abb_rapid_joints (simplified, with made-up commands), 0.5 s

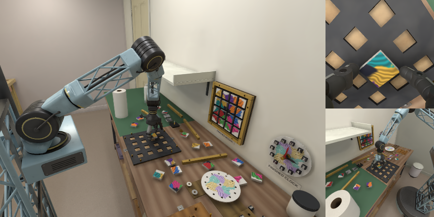R joints 16 58 41 107 -60 40 28, 670 174 1024, -1 1 -100, 83 56 0, 72, tips 0 -49 175, 30 105 171, 0 46 178, -30 105 171. Torso joints 766. Base. Camera 120 -751 1734, 52 75 -42, 83 -56 1
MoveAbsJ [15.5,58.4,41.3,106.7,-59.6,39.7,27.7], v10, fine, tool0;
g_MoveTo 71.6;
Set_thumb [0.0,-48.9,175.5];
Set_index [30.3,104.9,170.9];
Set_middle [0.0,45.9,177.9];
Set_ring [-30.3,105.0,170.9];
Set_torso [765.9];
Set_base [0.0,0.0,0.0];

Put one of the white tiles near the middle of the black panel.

MoveAbsJ [14.7,58.7,40.0,107.0,-61.0,38.6,29.2], v20, fine, tool0;
g_MoveTo 56.9;
Set_thumb [0.0,-44.9,175.0];
Set_index [30.3,105.0,170.8];
Set_middle [0.0,39.9,177.1];
Set_ring [-30.3,105.1,170.8];
Set_torso [766.8];
